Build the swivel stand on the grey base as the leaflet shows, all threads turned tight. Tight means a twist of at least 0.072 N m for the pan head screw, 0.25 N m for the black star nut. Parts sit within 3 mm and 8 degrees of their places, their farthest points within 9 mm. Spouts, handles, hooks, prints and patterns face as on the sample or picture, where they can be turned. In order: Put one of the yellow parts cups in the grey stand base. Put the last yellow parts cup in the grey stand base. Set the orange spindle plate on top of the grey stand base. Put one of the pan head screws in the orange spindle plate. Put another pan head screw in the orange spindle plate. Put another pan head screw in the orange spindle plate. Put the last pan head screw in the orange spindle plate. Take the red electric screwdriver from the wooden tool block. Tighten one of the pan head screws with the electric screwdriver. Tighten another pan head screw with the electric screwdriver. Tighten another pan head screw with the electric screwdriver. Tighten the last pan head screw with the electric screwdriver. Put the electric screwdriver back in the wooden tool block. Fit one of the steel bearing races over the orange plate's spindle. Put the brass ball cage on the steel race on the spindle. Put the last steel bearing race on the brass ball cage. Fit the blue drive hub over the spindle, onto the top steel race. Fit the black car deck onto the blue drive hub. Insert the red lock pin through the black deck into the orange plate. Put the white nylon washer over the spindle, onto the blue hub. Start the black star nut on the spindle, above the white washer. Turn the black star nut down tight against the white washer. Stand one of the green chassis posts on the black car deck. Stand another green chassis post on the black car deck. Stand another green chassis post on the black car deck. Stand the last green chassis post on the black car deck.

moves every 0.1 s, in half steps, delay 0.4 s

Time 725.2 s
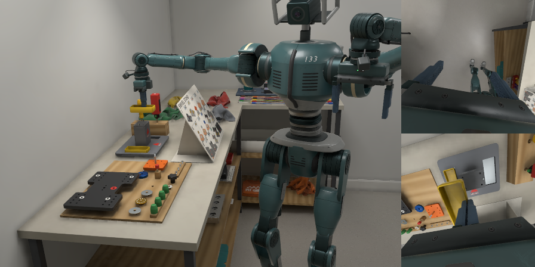C519 R429613694500600500517500599002e499570717 L601574490500600500417500556110e666533526

R488514575e490494495
R490550543
R494576514
R498586501
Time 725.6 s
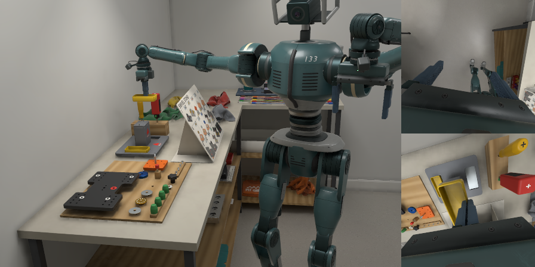C519 R428606715500600500517500599002e501568719 L601574490500600500417500556110e666533526

R499588498
R500588500
R498586501
R498586501
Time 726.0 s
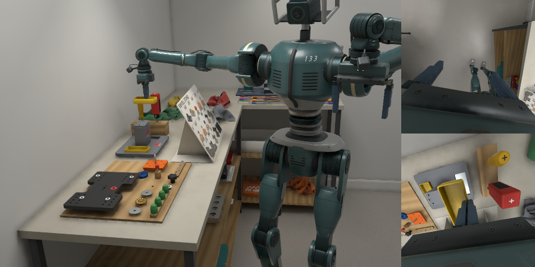C519 R427615726500600501517499599002e501569719 L601574490500600500417500556110e666532526

R500584500
R500576500e492524488
R498564501
R498546501
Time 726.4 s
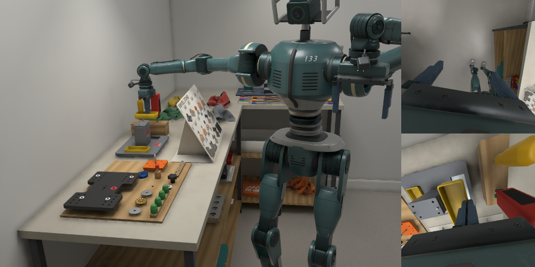C519 R427635726500600501517499599002e501573719 L601574490500600500417500556110e666532525

R500528500
R500512500e501512497
hold
hold
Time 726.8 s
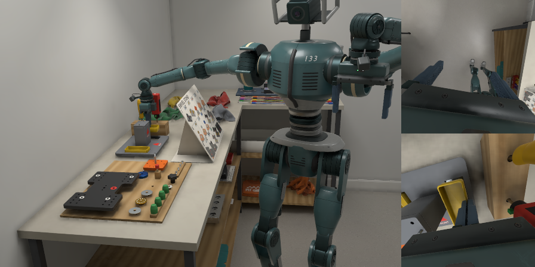C519 R427650726500600501517500599002e498577716 L601574490500600500417500556110e666532526

hold
hold
R501510496490498507500
R502520493480496515500
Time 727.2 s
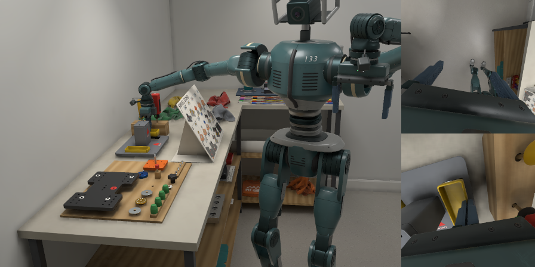C519 R426655726500600500517500599002e498579715 L601574490500600501417500556110e666533526

R501522497483498512500
R500518500491498505500
R504510501
R508504506502500499500
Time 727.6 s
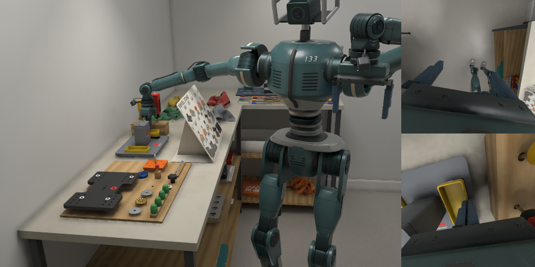C519 R427657725496600496516505599002e499580716 L601574490500600501417500556110e666532526

R506504505509502495500
R502508499515500489500
R499514498517500488500
R497514499512500492500
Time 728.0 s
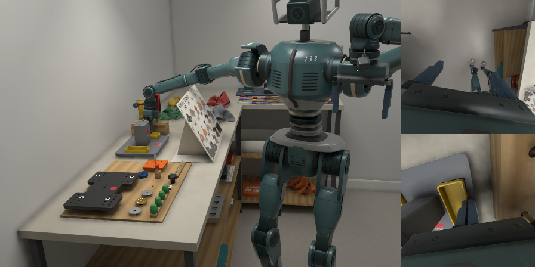C519 R427660725492599489514512598002e502584717 L601574490500600500417500556110e666532526

R497508499507500496500
hold
hold
hold
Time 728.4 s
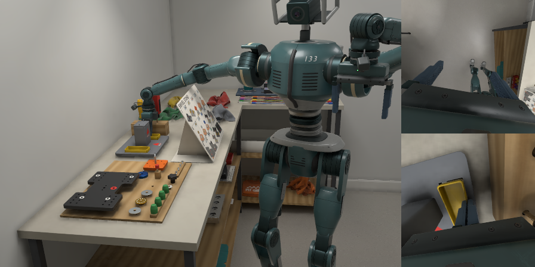C519 R427662725498600499515501599002e498582715 L601574490500600500417500556110e666532526

R500502500500500500512
hold
hold
hold
hold
